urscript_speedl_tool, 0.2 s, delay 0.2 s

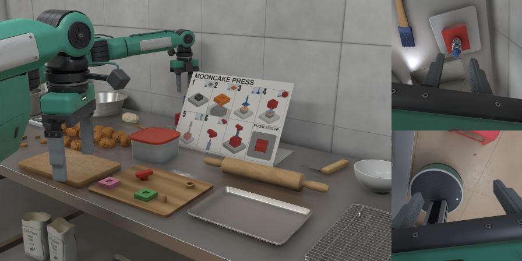R -203 274 705, 0 100 0, -13 0 -99, 110. L -47 399 1848, 0 100 0, 88 0 48, 38. Base. Camera 575, 0 30 95, 100 0 0

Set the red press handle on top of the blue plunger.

speedl(in_tool([0.000, 0.000, 0.000, 0.00, 0.00, 0.00]), a=5) # right
rq_move(0) # right
speedl(in_tool([0.003, -0.003, 0.000, 0.00, 0.00, -0.67]), a=5) # left
rq_move(166) # left
set_base([0.000, 0.000, 0.00])
